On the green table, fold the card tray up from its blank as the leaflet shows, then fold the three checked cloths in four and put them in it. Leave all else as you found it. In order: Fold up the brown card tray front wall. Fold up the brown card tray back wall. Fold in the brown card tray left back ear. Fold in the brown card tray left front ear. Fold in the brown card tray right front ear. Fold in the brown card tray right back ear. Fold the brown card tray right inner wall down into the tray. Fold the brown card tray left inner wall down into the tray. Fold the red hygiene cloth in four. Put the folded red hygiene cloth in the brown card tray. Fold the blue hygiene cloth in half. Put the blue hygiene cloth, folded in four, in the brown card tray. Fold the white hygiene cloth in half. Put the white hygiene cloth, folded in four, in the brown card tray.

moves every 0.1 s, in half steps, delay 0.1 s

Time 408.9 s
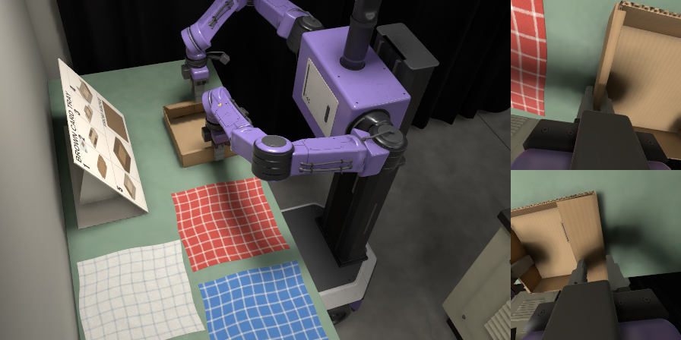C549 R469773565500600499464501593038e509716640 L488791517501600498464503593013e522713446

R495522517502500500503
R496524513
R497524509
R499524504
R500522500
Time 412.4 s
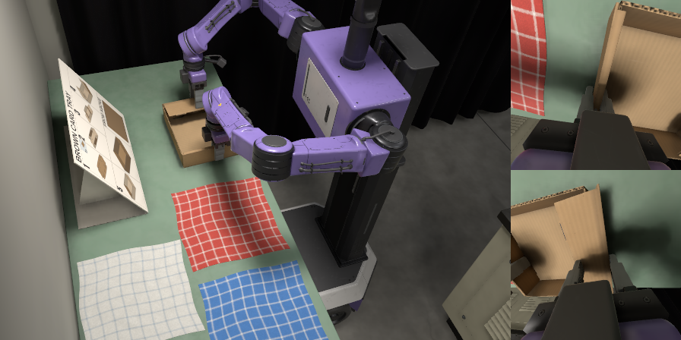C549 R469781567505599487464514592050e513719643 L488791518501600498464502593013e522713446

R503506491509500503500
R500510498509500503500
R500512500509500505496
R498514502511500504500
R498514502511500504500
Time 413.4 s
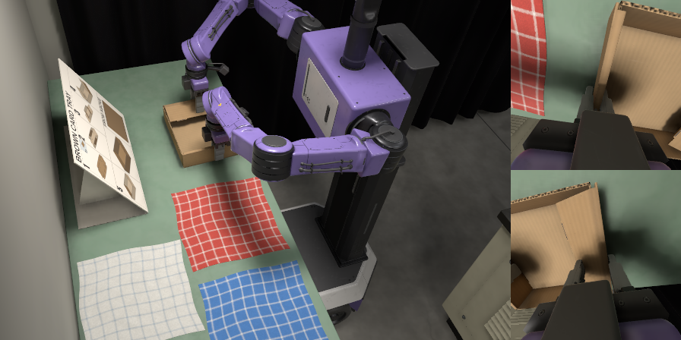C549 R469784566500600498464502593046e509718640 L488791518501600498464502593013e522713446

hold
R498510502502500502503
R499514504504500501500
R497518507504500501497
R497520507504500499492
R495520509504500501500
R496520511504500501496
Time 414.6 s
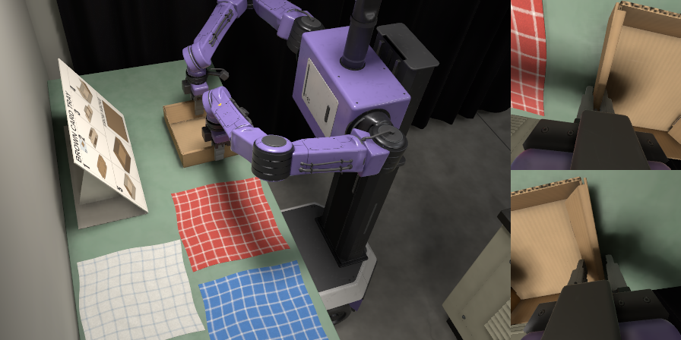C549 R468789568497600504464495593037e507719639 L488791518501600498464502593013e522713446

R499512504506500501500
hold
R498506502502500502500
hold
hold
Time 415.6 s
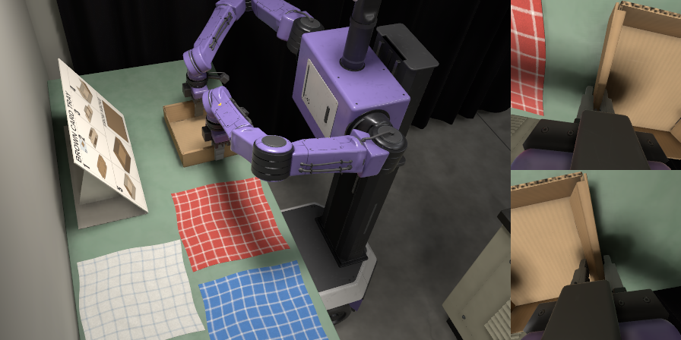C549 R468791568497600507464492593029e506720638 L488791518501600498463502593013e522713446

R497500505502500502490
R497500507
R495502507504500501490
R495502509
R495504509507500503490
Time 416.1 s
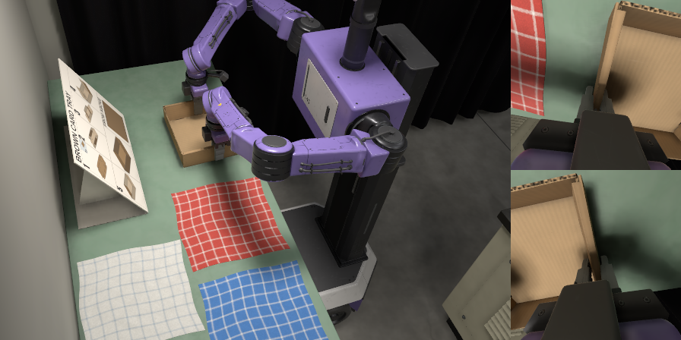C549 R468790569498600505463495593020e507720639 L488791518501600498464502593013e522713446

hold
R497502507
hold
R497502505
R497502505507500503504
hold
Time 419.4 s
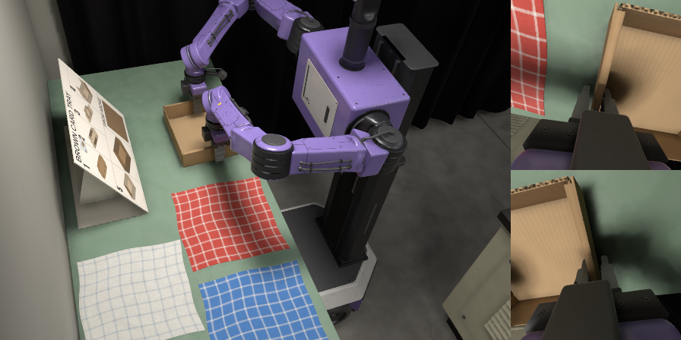C549 R467791570500600500463500593021e510720641 L488792518501600496463504593024e522713447

R500484498e500486500 L500484500e500486500
R500468500e500472500 L500466500e500470500
R500452500e502460502 L500452500e500456500
R502444500e502452502 L500444500e500448500
R502442500e500446500 L502442500e500444500
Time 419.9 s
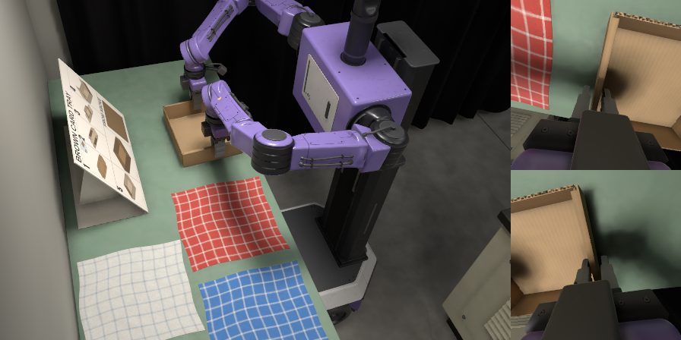C549 R467785569500600500463500593021e510717641 L488785518501600496464504593024e522709447

R500446500e500446500 L502446500e500446500
R500448500e500446500 L500448500e500448500
R500452500e500448500 L500452500e500450500
R500458500e498450498 L500460500e498456500
R500474500e498464498 L500476500e498470502
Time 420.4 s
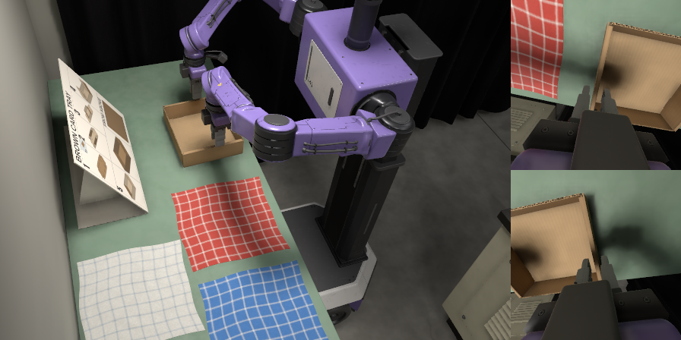C549 R467774570500600500463500593021e510705641 L488774518501600496463504593024e522697447

hold
L500498498
R500500500
hold
hold
R507498484500492500500 L507498483500508500500
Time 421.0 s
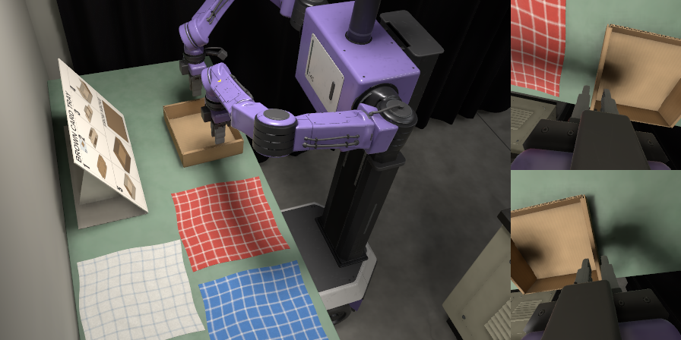C549 R467772570500600500463500593021e509700641 L488772517501600496463504593024e522693447

R515498471500484500500 L514500465500516500500
R523498457500478500500 L520500452502524498500
R525498455500476502503 L521500446502526498500e519508444
R526498453500472502500 L522500443502528498500e522508441
R528498452500470500500 L524502443500528500503e526508439
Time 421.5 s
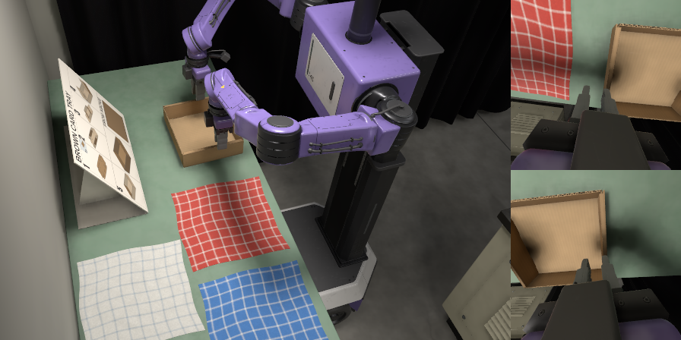C549 R471771564499600500453500588024e506700638 L491772511501600497475503597024e524693439

R529498448500470500500 L526502441500530500500e528506440
R533498445500468500500 L529502436500532500500e532506440
R534498441500466500500 L531502432500534498500e536506439
R538498438500462500503 L534502429500536498500e543508433
R539498434500460498500 L536502427500538498500e547510435
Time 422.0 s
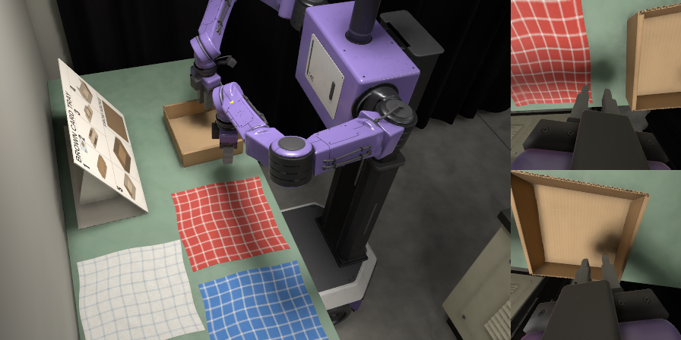C549 R477771552499600500434499575024e499699632 L496772497500600497498503600027e531694426

R541500432500458500505 L538502426500540500500e555510431
R544500429500458500500 L539504424500542500503e561514432
R546500427500456500500 L541504422502544498500
R548498425500454500500 L543504421502546498500
R548500425500454500500e458506426 L543504421500546498500
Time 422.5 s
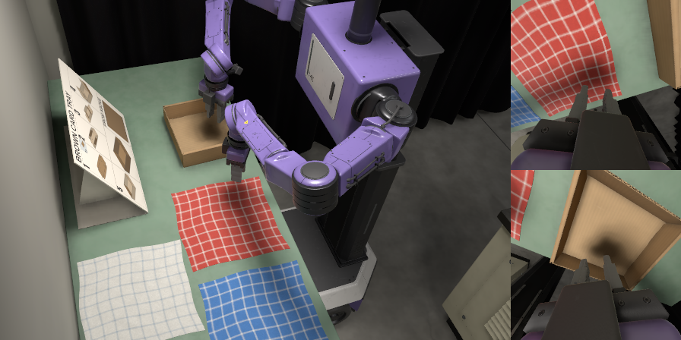C549 R486771538499600500414499551029e490699620 L505773481500600498528502596030e543697411

R552500424500452500500 L543506423500548500500e582518445
R553504422500452498503 L545508423500548500500
R555506421498454498500 L548510425500546498500
R555508421498454498500 L550512426500544498503
R554510425498456500500e482514410 L551514432500544498500
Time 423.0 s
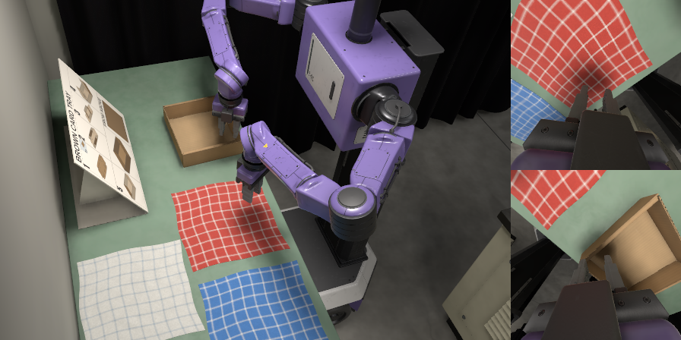C549 R497771521500600500401500517032e482700601 L514774464499600498560502580030e562700398

R551512430500456500500e487518413 L552516436502544500500
R548514437500460500500e492522420 L548518441500542500500
R543516444500460500500 L545520445500538500500
R536518451498464500500 L540522452500536498500
R531520458498466500500 L537522459500534498500
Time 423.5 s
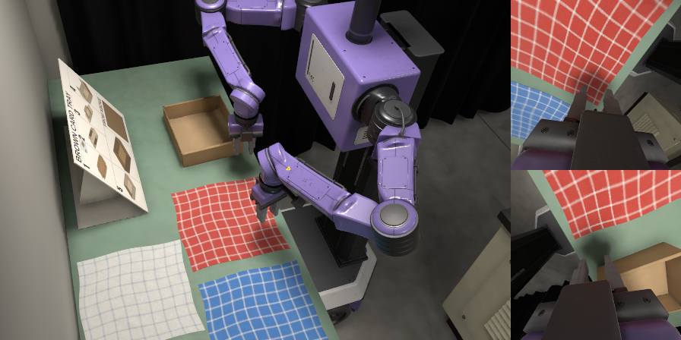C549 R509774506500600501401500485032e479703583 L525778450499600499583501556033e583703393

R527526467498476500500 L532522464500532498500
R523532471500484500500e506532462 L529524470500530500500
R518546476 L524530473500522500500
R517558479 L520536478500516500500
R513566483 L519548480
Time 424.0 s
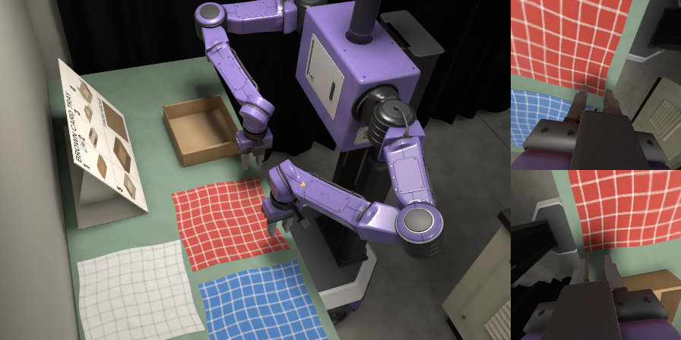C549 R514781498500600500405500468032e480709573 L532783442500600500593500536033e595704392

R512566486e511546482 L516554485
R508548490e508536490 L510542490
Re504518497
hold
R500500502498500500500
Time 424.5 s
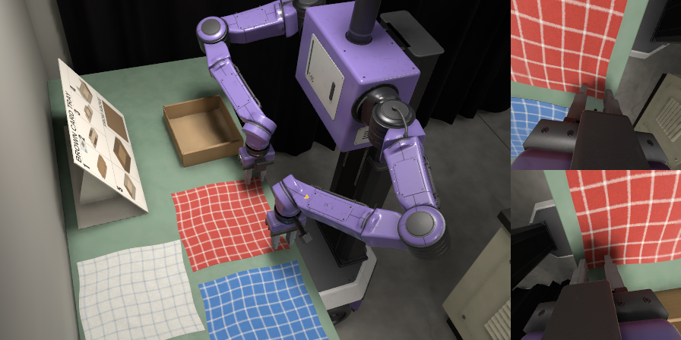C549 R517792495500600500405500468032e482716569 L535792439500600500595500532033e597706393

hold
hold
R498504500 L498504500
R498508498 L498510500
R498512498 L498512500
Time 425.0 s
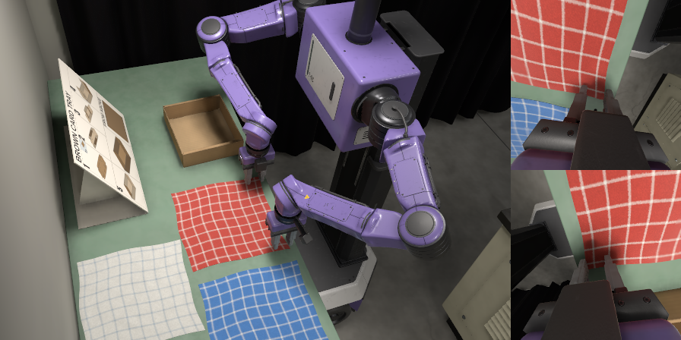C549 R517792496500600500405500468032e482716569 L535792439500600500595500532033e597706393

R498510498 L498510500
R498508500 L498506500
hold
hold
hold
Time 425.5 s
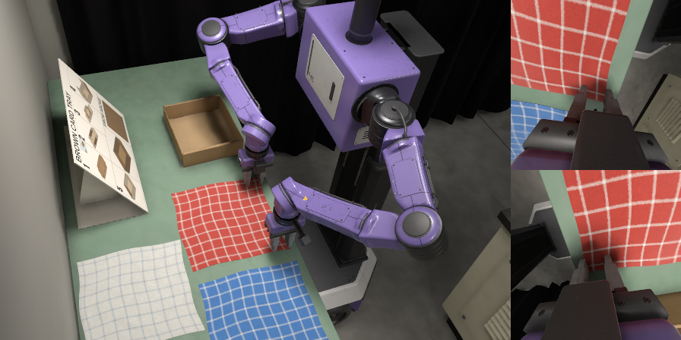C549 R516794495500600500405500468032e482717569 L535794439500600500595500532033e596706392

R500502500 L500502500
L500504500
R500504500
R500504500500500500496 L500504500500500500494
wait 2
R500506500
R498506500500500500494 L500504500500500500495
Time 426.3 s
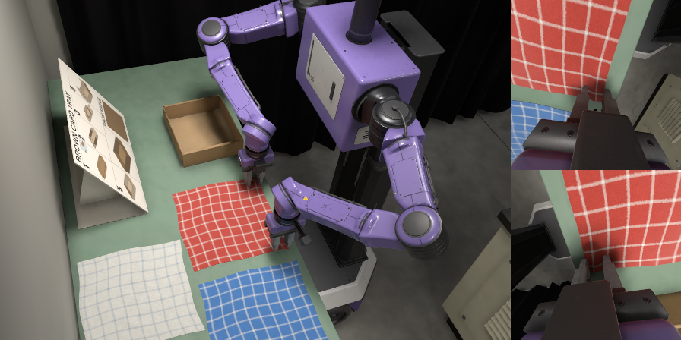C549 R516794495500600500405500468028e482717569 L535794439500600499595500532027e596706392

R498504500
R498504500500500500495 L500506498500500500495
hold
R500506500500500500495 L500504498500500498495
hold
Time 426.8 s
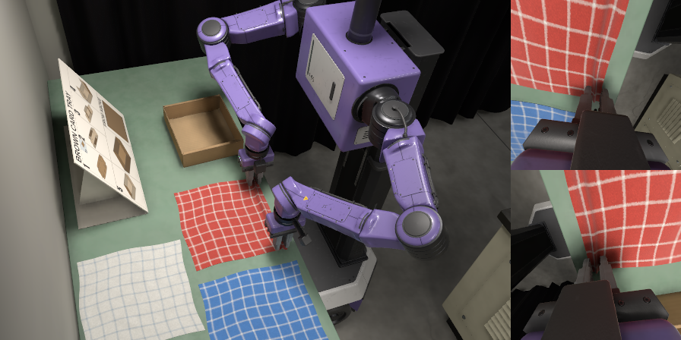C549 R516794495500600499405500468018e482717569 L535794439499600499595501532017e596706392

R500504500500500500496 L500504498500500500496
hold
R498504500500500500497 L500506500502500500497
hold
L500504500
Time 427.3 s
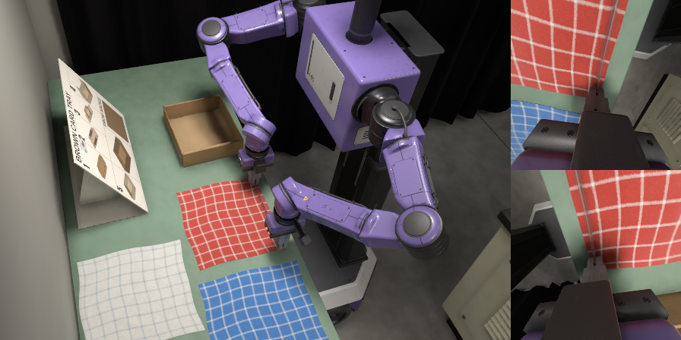C549 R516794495500600499405499468003e482717569 L535794439500600500595501532003e596706392

hold
R498506500
hold
R498504500 L500506500
hold
hold
L500504500
hold
R498506500
hold
R498504500 L500506500
hold
hold
L500504500
R498506500
hold
R498504500
L500506500
hold
hold
R498506500 L500504500
hold
hold
R498504500 L500506500
hold
hold
L500504500
hold
R498506500
hold
R498504500 L500506500
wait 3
R498506500 L500504500
hold
hold
R498504500
L500506500
hold
hold
L500504500
hold
R498506500
L500506500
hold
R498504500
L500504500
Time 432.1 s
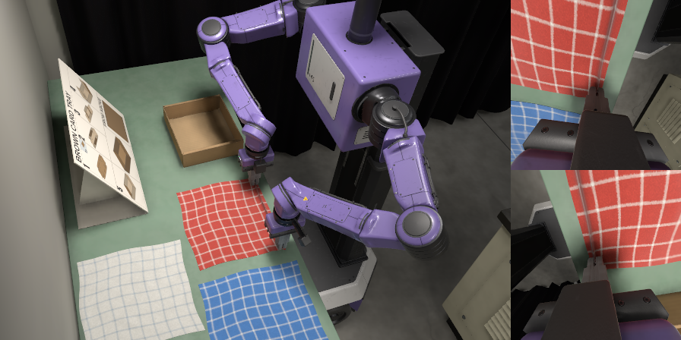C549 R516794495500600499405500468003e482717569 L535794439500600500595500532003e596706392

hold
hold
R498506500 L500506500
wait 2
R493494497 L495496497
R487484496502500500500 L487484496
R481474493 L481474493
R479470494 L479468494
R475468494 L477468494
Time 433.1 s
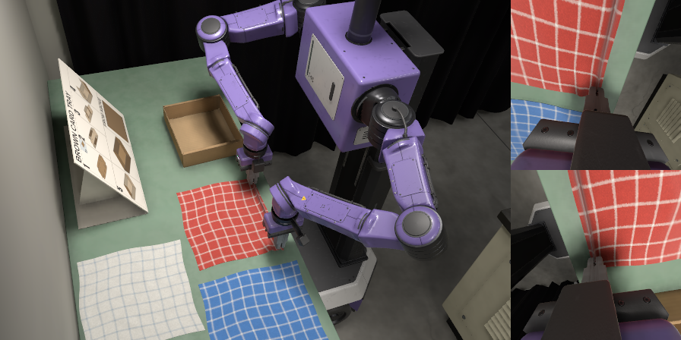C549 R515792495500600500405500467003e481715569 L533792439500600500595500532003e596706392

R472466493e497484505 L474468492
R468464491e497482505 L468466489
R463464488e497484505 L463464488
R459464489e498482500 L459462487
R457464487e498482500 L455462488
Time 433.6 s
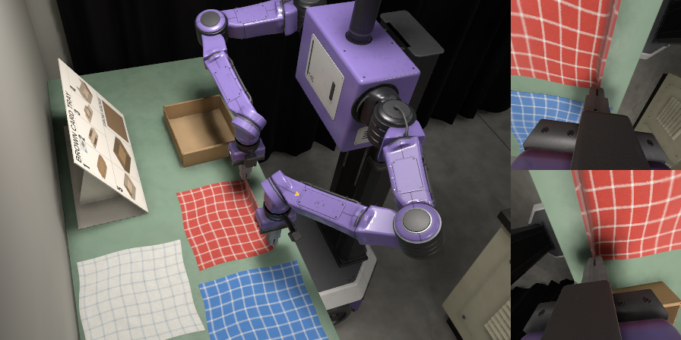C549 R508785493500600500405500467003e481711570 L527785437500600500595500532003e593704392

R451466486e498482500 L451466484498498500500
R444472483e499488496 L446472483
R440480482e500494498 L440480482
R438490481e501500494 L438490481
R440504482e502506489 L438504481
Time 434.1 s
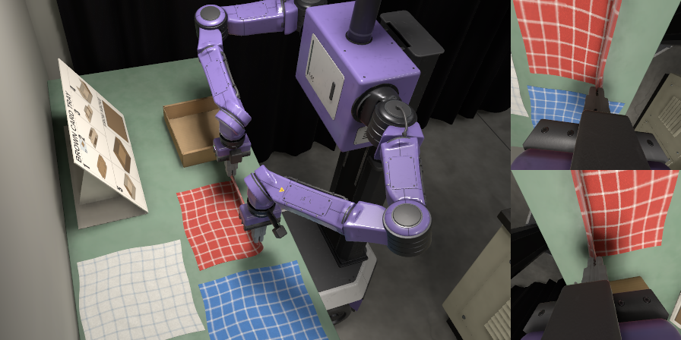C549 R497778489500600500405500468003e480708570 L516778433500600500594500533003e586701392

R442518484e504518487 L442518482
R444528483 L444528483
R447532485 L449532485
R451532484 L452532484
R455532488500500500500 L457532485
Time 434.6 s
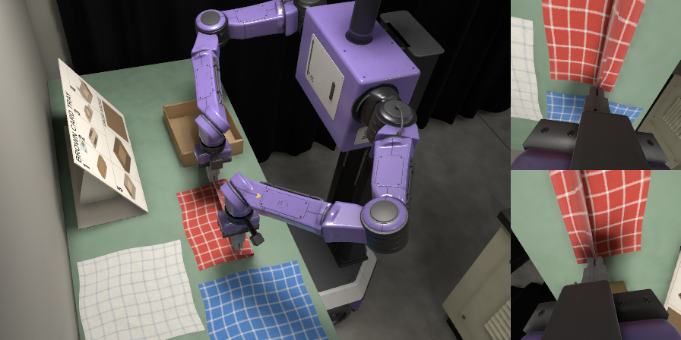C549 R485781485500600500405500467003e481711568 L503781429500600500594500533003e575702394

R459530489 L461530487
R464528490e507522484 L463528488
R468526489e508522486 L466526490e472518511
R470526491 L470526491
R472524491 L472526491
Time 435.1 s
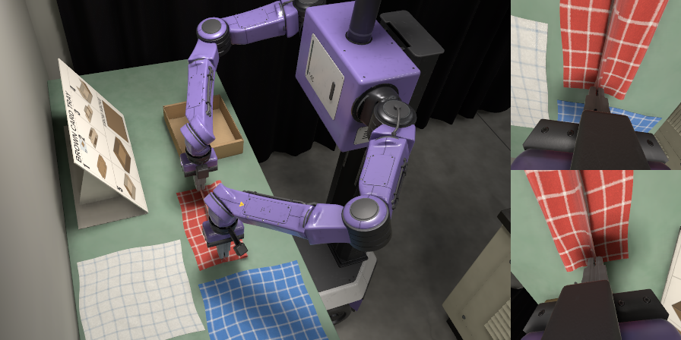C549 R476788483501600501405501467003e482715564 L494788427500600500594500533003e567704396

R474522492 L476522492
R483516495 L483514495
hold
hold
hold
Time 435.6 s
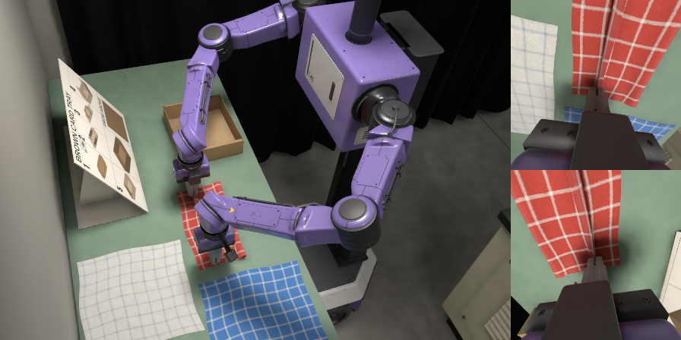C549 R471792481500600501405501467003e484717561 L490792425500600500594500533003e563707398

R496500499500500500509 L498502498500500500509
R491500497500500500523 L491502495500500500523
R485500495 L485500495
R483498495500500500514 L481498495500500500514
R479498494 L479498494
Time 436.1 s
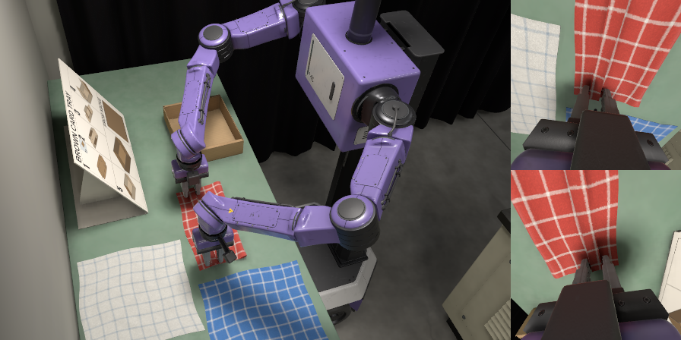C549 R470792481500600501405501467026e484717561 L489792424500600500594500533026e562707399

R479498494 L479498494
R485498495 L485498495
hold
hold
hold
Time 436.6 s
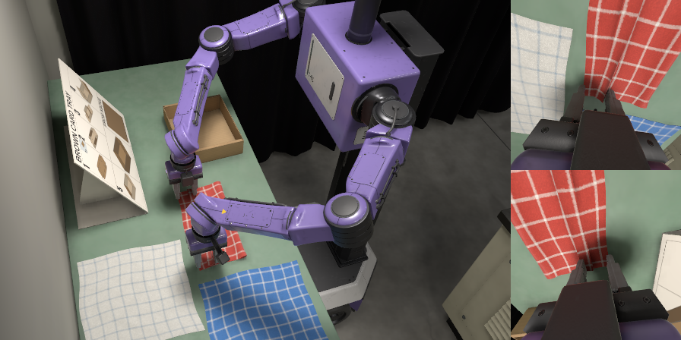C549 R466792479500600501405501467040e485717559 L485792423500600500594500533040e560707400

R511498504e499508508 L502500502
R519500507e497502515 L504502501
R519506507e498506513 L506506501
R513510504 L506510501
R498510498 L498508500
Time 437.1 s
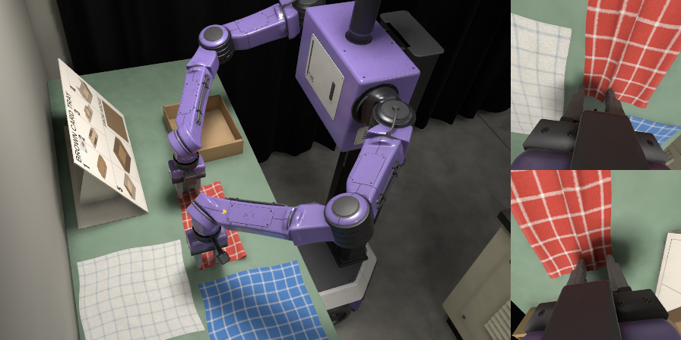C549 R469792480500600500405500467040e484717560 L485792423500600500594500533040e560707400

R481506495 L489506496
R468502489 L479502494
R463500488 L472500491
R461498487 L468498491
R463494488 L468494491
